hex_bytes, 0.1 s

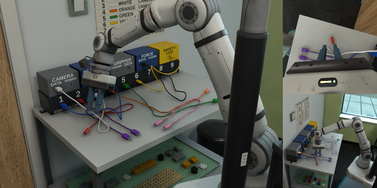R -175 490 962, -21 90 -37, -87 0 50, 22. Camera 574, -1 42 91, 100 2 0

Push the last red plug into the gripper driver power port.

82683087B8457E3769CD6
